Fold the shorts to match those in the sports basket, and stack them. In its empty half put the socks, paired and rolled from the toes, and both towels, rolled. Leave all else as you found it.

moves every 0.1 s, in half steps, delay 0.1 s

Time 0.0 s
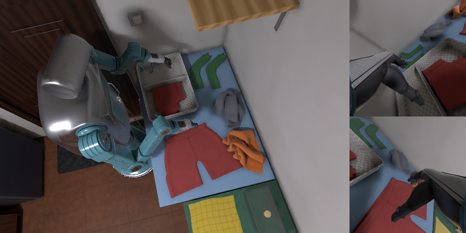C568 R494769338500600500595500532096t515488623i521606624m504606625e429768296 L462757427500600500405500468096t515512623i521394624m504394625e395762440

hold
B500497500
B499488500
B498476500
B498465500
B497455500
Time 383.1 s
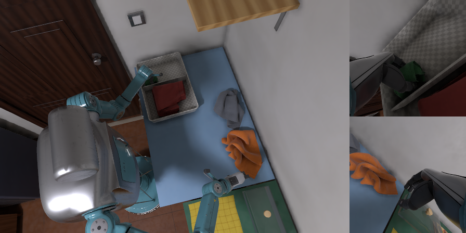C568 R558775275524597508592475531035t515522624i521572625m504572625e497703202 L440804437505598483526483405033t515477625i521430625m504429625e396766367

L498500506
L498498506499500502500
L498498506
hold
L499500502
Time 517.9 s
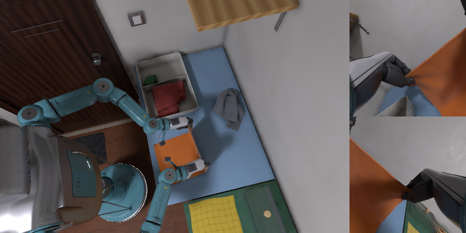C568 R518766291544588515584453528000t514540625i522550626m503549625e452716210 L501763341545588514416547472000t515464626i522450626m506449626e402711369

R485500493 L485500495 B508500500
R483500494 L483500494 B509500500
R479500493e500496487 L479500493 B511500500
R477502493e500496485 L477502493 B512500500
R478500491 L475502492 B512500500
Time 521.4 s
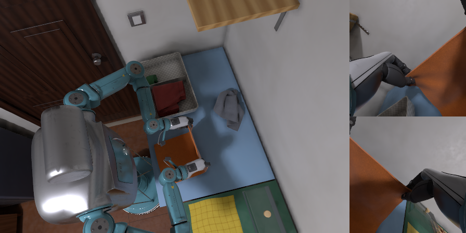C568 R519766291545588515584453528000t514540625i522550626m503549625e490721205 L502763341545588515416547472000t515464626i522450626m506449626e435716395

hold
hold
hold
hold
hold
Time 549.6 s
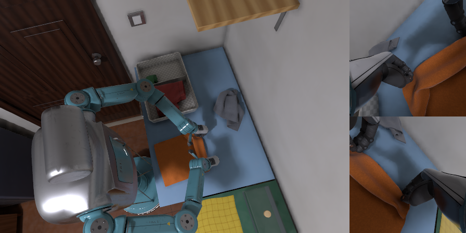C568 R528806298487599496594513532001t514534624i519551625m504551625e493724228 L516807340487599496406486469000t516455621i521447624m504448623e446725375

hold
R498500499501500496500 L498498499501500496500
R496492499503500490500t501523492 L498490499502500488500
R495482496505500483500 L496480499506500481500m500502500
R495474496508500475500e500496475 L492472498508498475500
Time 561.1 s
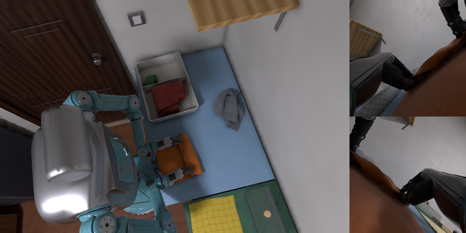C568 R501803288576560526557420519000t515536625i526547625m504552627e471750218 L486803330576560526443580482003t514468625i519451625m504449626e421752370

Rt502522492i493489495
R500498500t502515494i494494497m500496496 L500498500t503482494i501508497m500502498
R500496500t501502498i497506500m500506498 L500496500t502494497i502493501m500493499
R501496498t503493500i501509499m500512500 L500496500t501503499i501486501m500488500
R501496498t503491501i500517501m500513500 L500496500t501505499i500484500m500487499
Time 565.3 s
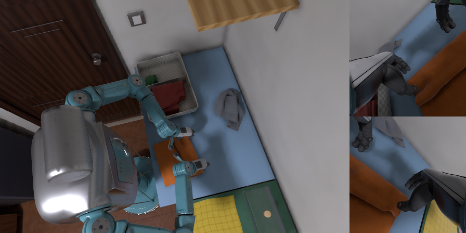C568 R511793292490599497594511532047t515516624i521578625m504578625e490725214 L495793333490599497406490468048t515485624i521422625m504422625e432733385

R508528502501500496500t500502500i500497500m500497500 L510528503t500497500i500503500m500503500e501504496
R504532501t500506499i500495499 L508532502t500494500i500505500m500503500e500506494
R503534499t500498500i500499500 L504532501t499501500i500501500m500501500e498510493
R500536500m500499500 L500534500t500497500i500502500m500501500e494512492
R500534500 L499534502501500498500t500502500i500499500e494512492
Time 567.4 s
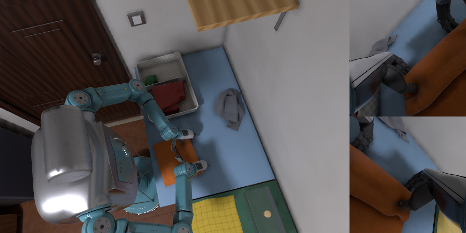C568 R512806292492600497594509532040t515519624i521574625m504574625e488731216 L497806334492600497405491469039t515480625i521426625m504426625e432737382

R494502498t500505500i500495500m500495500 L494502498t500494499m500504500
R495504496t500505500i500495500m500495500 L494502500t500494499i500505500m500504500
R495504496t500505500i500495500m500495500 L496504501t501494500m500504500
R495502496t500505500i500495500m500495500 L496504499i500505500m500504500
R497502497t500505500i500495500m500495500 L496502499i500505500m500505500
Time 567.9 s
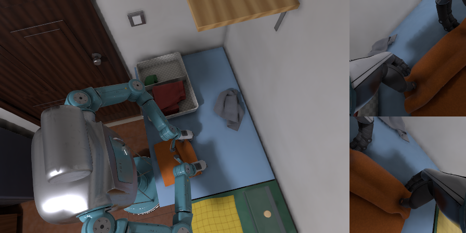C568 R511806292492600497594509532025t515526625i521565625m504566626e488731216 L495806333492600497405491469026t515474625i521433625m504433625e431737382

R497504497t500506500i500495500m500495500 L494502498t500494500i500505500m500505500
R495504496t500506500i500494500m500494500 L494504500t500494500i500506500m500505500
R495504496t501507500i500494500m500494500 L494504498t500494500i500506500m500505500
R495504496t501502499i500493499m500493499 L496504501t500493499i500507499m500505500
R495504496i500493499m500493499 L496504501t500493499i500508499m500505500
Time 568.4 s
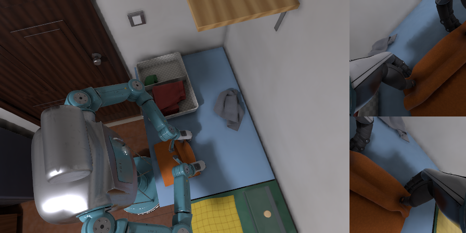C568 R510806291492600497594508532016t514529625i521560626m504561626e487731215 L494806333492600497405491469015t514469625i521439626m504439625e431737382

R495504496i500492499m500493499 L494504500t501497499i500508499m500505500
R494504498m500493499 L494504500i500506499m500506499
R494502498i499493499m500493499 L494504500i500502499m500506499
R493502496i499493499m500493499 L494504500m500506499
R495504496i500493499m500493499 L494504500t501498499m500506499
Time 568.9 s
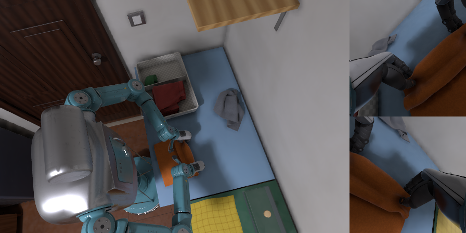C568 R509806291492600497594508532012t515526625i521554626m504553626e487731215 L493806332492600497405491469011t515469625i521442626m504444626e430738383

Rt500505499i500496499m500498499 Lm500507499
Rt501513497i499493497m500496497 Lt501493498i500505498m500503498
Rt502521494i498489495m501494496 Lt501485496i499510497m500504497
R499502497t502525493i498486494m501492496 Lt502478493i499514495m500506496
R499502497 Lt502477493
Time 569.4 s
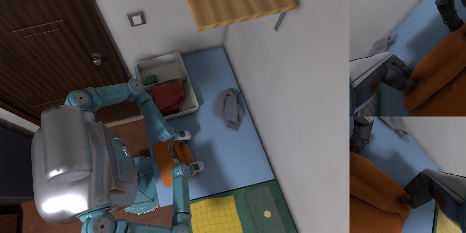C568 R508806291492600497594508532007t515528624i521550625m504551625e487731215 L493806332492600497405491469008t515469624i521444625m504446626e430738383

Li499512495
Ri500486494m500492496
Rt503522493i500485494m500491496 Li499512495m501508496
hold
Rt501524492m501491496
Rm501491496
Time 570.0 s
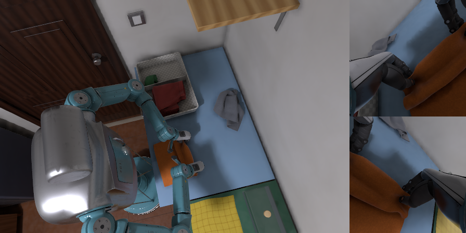C568 R508806291492600497594508532005t517529625i527548625m504550625e487731214 L492806332492600497405491469006t514467624i521445625m504446626e430738383

R504500501501500498500 L505500504501500498500
R509496505501500496500 L513494506501500496500
R518492508502500492500 L524488512502498492500
R529486509503500490500 L531484514503498490500t503479493
R532484510503500490500t501525492 L534482513503500490500
R532484510503500490500 L536482512504500489500
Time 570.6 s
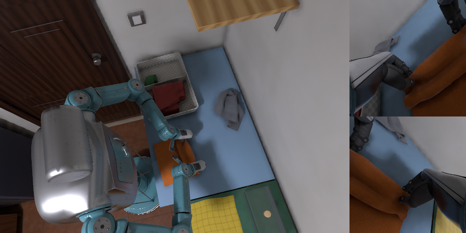C568 R512804292496600499595504532004t517529625i526547625m503549626e487731215 L497804334496600498405496468006t514466624i521445625m504446626e430737383

R534484511504500487500 L538484512504500487500i499513495
R538484512506500483500 L542484513505500485500
R542486513506500483500 L544486514506500483500
R542488513506500483500e505496510 L546486515506500483500m500509496e513494494
R534488511506500483500 L538488512506500483500e510494495
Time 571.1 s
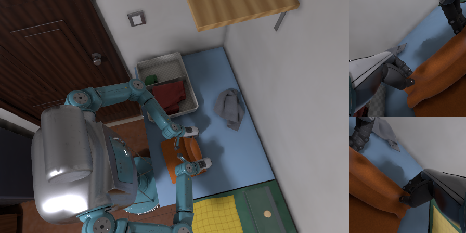C568 R523799296510599503594490531004t517529625i526548625m503549626e488730217 L509799338509600503406510468006t514466624i522445625m504445626e433735382

R525488508506500483500 L527488509506500481500
R511488504507500479500 L511490506507500477500
R502488501509500473500 L501490503509500473500m501510495
R494490498510500470500m502491495 L494490498509500471500t503480493
R492490498510500468500 L492488498510500470500
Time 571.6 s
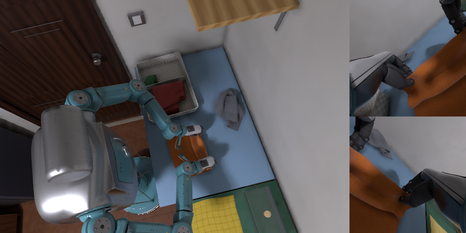C568 R528796297526596508591473530004t517530625i526548625m503549626e487732217 L514797340526596509409528469006t514465624i522445626m504444627e432737381

R490490497510500468500 L490488497510500468500
R489488496510500468500 L489488496510498468500e485518495
R485488495510500470500 L485490495510498470500e487516494
R483490493510500470500 L482490492510500470500
R482492492509500473500t500524492 L483492494509500473500
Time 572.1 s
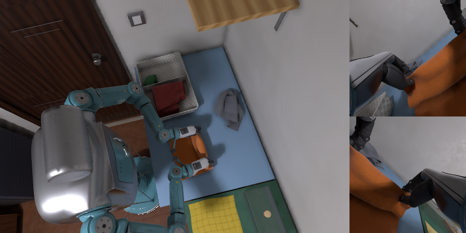C568 R526793297552584517580445526004t517530625i527548625m506550626e482738214 L512793339551584517420554473005t514465624i522444626m504444627e427742381

R485494495507500479500e492510499 L485494495507500479500
R490498499504498489500 L490496497504500489500
hold
hold
R499500497501500498500 L498500499501500498500
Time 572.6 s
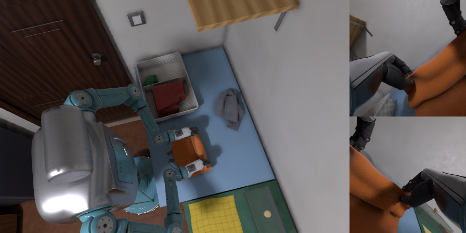C568 R523791296563574521570433524004t517530625i527548625m506550627e480741214 L509791338563575521429567476005t514465624i522444626m504444627e425745380

R493500496501500496500 L492500498501500496500
R487500494502500492500 L487500494504500493500
R477500493504500489500 L478500491506500487500
R471500491505500485500 L472502489506500483500
R470500490506500483500 L468504490506500483500
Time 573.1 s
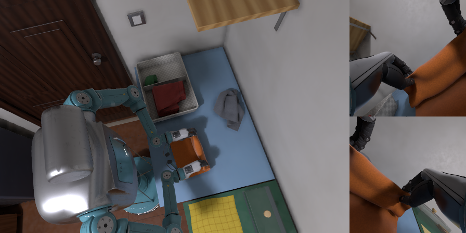C568 R519791294569568523565427522004t517530625i527548625m506550627e477743213 L505791337569568523435573478005t514464624i522444626m504444627e422747378

R470502490506500483500 L470502490506500483500
R470504490504500487500 L470504490504500487500e492510491
R471508491502500492500 L470506490502500492500
R473512491 L471510491
R473514491501500498500 L471514491501500498500
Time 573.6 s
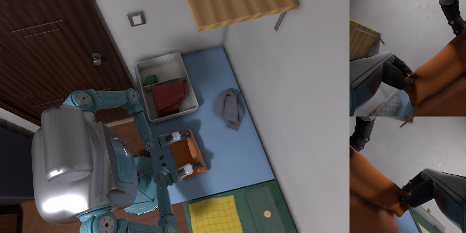C568 R513791292575561525558421519004t517530625i527548625m506550627e474746212 L498792334575561525442579481005t515464624i522444626m504444627e420750377

R473516491501500498500e491508503 L473516491
R475518492 L475518492
R479520493 L477522493
R479524493 L479524493
R483526494 L481526494
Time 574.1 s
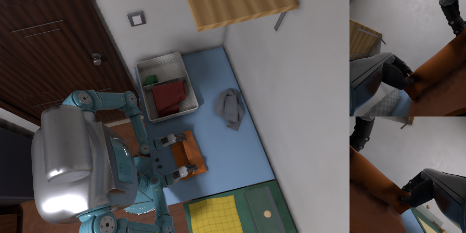C568 R506796290576560525557420519004t517530625i527548625m506550627e471749212 L492796332576560525443580481005t515464624i522444626m504444627e416752375

R487526496 L485526495
R490522497 L490522497
R492518498 L494516498
L498510499
hold
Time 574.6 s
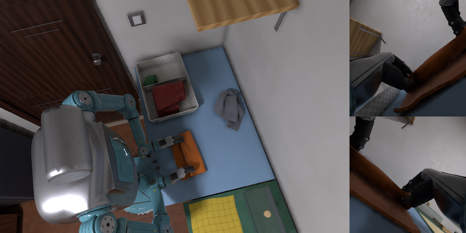C568 R503802289576560525557420519004t517530625i527548625m506550627e467752214 L489802331576560525443580481005t515464624i522444626m504444627e414755372

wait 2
Rt500522493i493490495m499492495 L500498500t502483494i498512495m501509495
R500498500t499512497i495499499m498502498 L500496500t501494498i499503498m500501497
R500496500t499500499i496511500m498513499 L500496500t501505500i499492499m500492498
R503496499t499495500i499512499m499513500 L500496500t501510500i500489499m500490498
R503496499t500493500i498516499m500515499 L500496500t501511501i500489500m500490499
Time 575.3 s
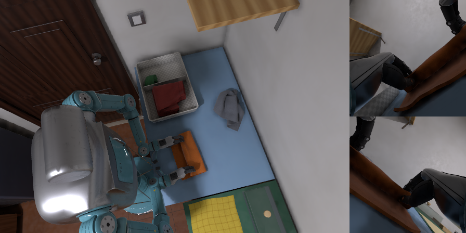C568 R503801289576560525557420519010t515532624i522556626m504558626e468752213 L489802331576560525443580481012t515466624i521440625m504439626e414755372

R500496500t500494500i498513499m500509499 L500496500i500493500m500494500
R494496500t500498500i499506500m500504499 L496496499t500502500i500498500m500498500
R490496497i500500501 L492496498i500501500m500501500
R489498496m500499500 L489498496t500499500
R489498496i500498500 L489498496e503500499
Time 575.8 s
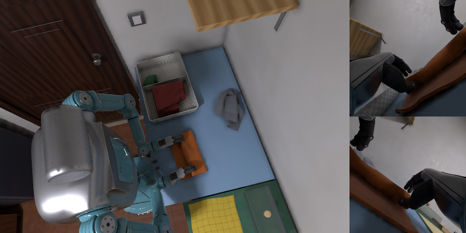C568 R502800289576560525557420519028t515526624i521569625m504568625e467752213 L488801331576560525443580481027t515474624i521432625m504432625e414755372

R489498496 L489498496
R489498496 L489498496
hold
hold
hold
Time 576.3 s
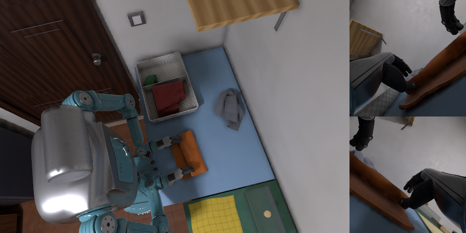C568 R500800288576560525557420519026t515526624i521567625m504568625e467752212 L485800330576560525443580481026t515474624i521433625m504433625e413755373

R500492500498500506500t500498500i500502500m500502500 L502492501498498506500t500501500i500499500m500498500
R502480501496500513500t500493500i500508500m500507500e518484489 L502480501496498513500t500507500i500493500m500493500
R504470501493500523500t500490500i500511500m500510500e527474481 L504470501493500523500t500511500i500489500m500489500
R503466503490500530500 L504464501491500529500
R503470503490500532500 L506470502490500532500
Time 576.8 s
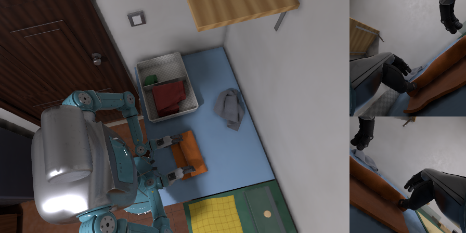C568 R500796288568570523566429522041t515519624i521576625m504575625e471747208 L485796330568570523434572477042t515481624i521425625m504425625e414752378

R506480502488500532500 L506480502490500532500
R510488503490500532500 L508488502490502532500e516478522
R513492504490500532500 L511492504490500532500
R517492507490500532500 L517492506490500532500
R521492507490500532500e530470503 L521494507490500532500
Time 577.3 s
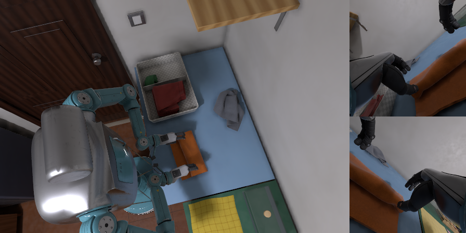C568 R501793289544589514584454528047t515516624i521578625m504578625e477741206 L487792330544588515416547472048t515485624i521422625m504421625e418747383

R525494508490500532500 L525494508489500534500
R529496509489500534500 L529496509489500534500
R532498510489500534500 L530496510490500532500
R536496512490500532500 L532496510490500532500e535470503
R540496513490500532500 L536498512490500532500
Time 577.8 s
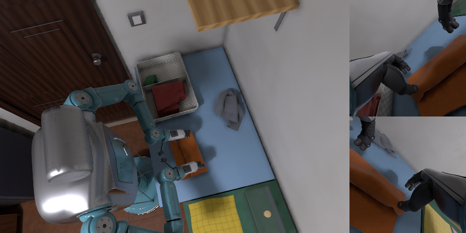C568 R507792290519598506593481531047t515516624i521578625m504578625e483735208 L492792332519598507407520469048t515485624i521422625m504421625e423742384

R540498513490500532500 L538498512490500532500
R534500511491500527500 L532498510490500526500
R525498508494500519500 L525498508492500518500
R513498504499500510500 L514500502
L504500501499500504500
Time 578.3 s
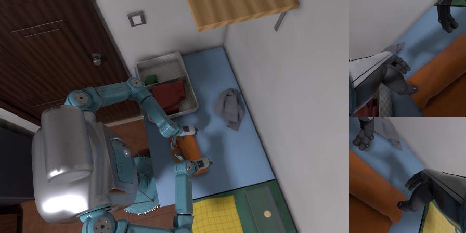C568 R515791293494600497595507532047t515516624i521578625m504578625e488729214 L500791335494600498405493468048t515485624i521422625m504421625e431736383

R501500498500500500500
R498500499
hold
R500504500i500499500m500499500e503494503 L502504501t500499500i500501500m500501500
R502510501499500502500 L506510502
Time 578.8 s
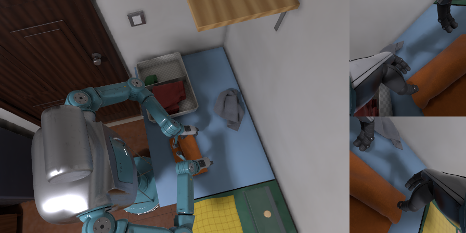C568 R515792293492600497594508532047t515516624i521578625m504578625e489729214 L500792335492600498406492468048t515485624i521422625m504422625e432736383

R504520501499500504500 L508518502499500502500
R504528501499500504500 L511528504499500504500
R504532501499500504500 L510534503499500504500
R501534503499500504500t500501500 L506534500499502504500
R499536502 L502534501
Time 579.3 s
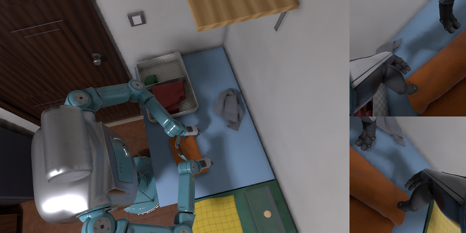C568 R516798293489599496594512532047t515516624i521578625m504577625e488730216 L502798336489599497406489468047t515484624i521422625m504422625e432737381

R500536500 L502534501
R501532498 L500532500e500506494
R500526500 L500526500
R500516500 L500516500
hold
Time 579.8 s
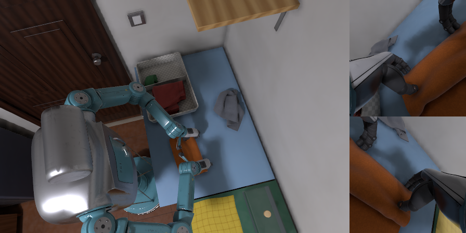C568 R516806294488599496594512532046t514516624i521577625m504577625e486734218 L502806336489599497406488469047t515484624i521422625m504422625e432739379

Rt501500500
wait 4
L500504500
Rt502499501
hold
hold
Rt501505500i500495500m500496500 Lt500495500i500505500m500505500
R496502499t500505500 L496502501
R494502498i500495500m500496500 Li500505500m500505500
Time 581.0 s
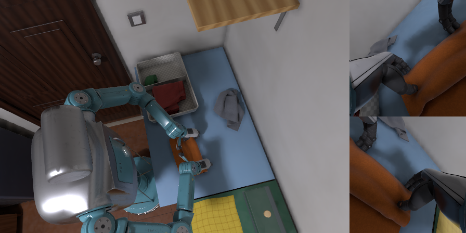C568 R516806294488599496594512532041t515518625i521574625m504574625e486734218 L502806335489599497406488469041t515482624i521426625m504426625e432739379

Rt500505499i500495500m500496500 L496504501t500495500i500505500m500505500
R497502497t501505499i500495500m500496500 L496504499i500505500m500505500
R495502496t501505500i500495500m500496500 L494504498t500495500i500505500m500505500
R495504496i500495500m500496500 L494504500t501495500i500505500m500505500
R494504498t500503500i500495500m500496500 L494504500t501495500i500505500m500505500
